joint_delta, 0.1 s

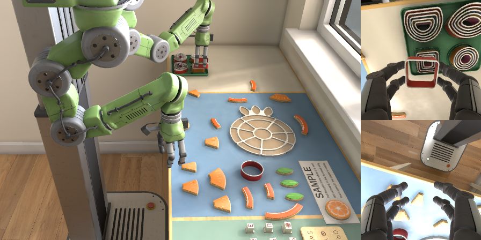R joints -6 -59 52 124 111 158 8, 240 -181 69, 0 0 -100, -33 95 0, 53, tips 18 -34 146, 18 35 146, -18 35 146, -18 -35 147. L joints 43 -7 55 67 114 156 -27, 387 484 67, 0 -1 -100, 12 99 -1, 63, tips 19 42 146, 18 -38 146, -18 -38 147, -18 41 147. Torso joints 687. Base. Camera 232 -1008 825, 3 80 -60, 100 -3 2

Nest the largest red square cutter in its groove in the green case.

R500500500500500500500501t500500500i500500500m500499500r500500500 L519513483505498497531486t500497500i500510499m500509499r500487499
